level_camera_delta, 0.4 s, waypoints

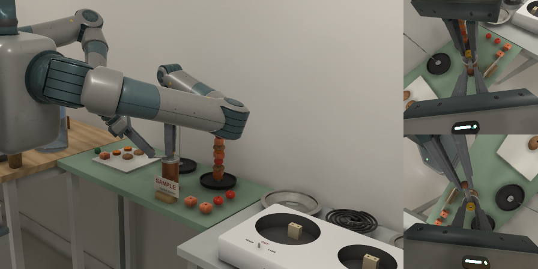R -94 603 1613, 0 100 -1, 23 1 97, 26. L -161 608 1602, 66 74 11, 17 0 -99, 19. Camera 746, 1 32 95, 100 -2 0

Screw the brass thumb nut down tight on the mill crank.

R500500501501526500474 L500500499500500500481
